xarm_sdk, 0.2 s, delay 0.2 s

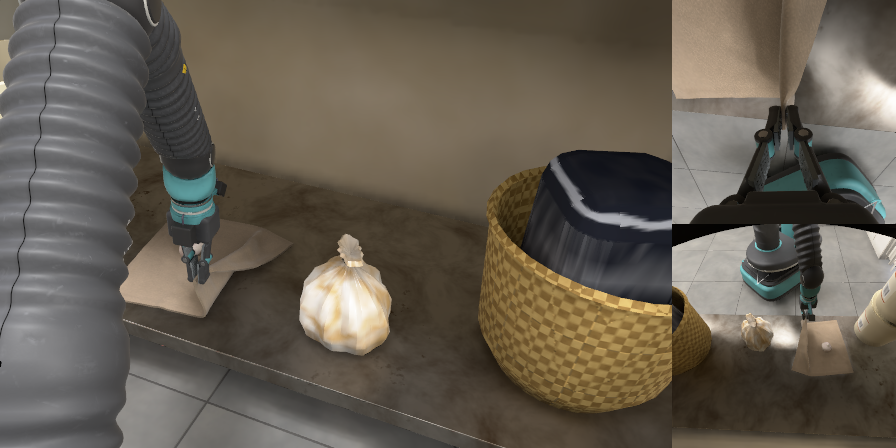R 273 536 245, -2 2 -100, 80 -60 -3, 6. Camera 156 -227 870, 36 74 -57, 91 -41 5
arm.set_servo_cartesian([272.6, 536.2, 244.8, -178.4, -0.1, 53.1])
arm.set_gripper_position(52)

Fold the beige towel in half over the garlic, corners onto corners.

arm.set_servo_cartesian([199.6, 589.3, 240.3, -179.2, -0.2, 53.0])
arm.set_gripper_position(69)
